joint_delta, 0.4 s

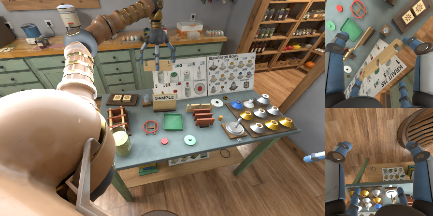R joints 63 78 -68 117 89 -115 -38, 584 -344 231, 0 0 -100, 0 100 0, 195, tips 0 -110 179, 109 0 179, 0 109 179, -109 0 179. L joints 61 102 -81 69 102 -104 -42, 723 561 323, -4 -6 -100, -62 79 -2, 178, tips 0 99 179, 115 0 177, 0 -98 180, -118 0 176. Torso joints 301. Base. Head 37 44. Camera 102 50 689, 57 44 -70, 61 -79 0

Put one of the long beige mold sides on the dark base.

R499500500499500500500500r500500500 L552477495466479488401485t500476503i500500500m500535502r500500500 B500500500
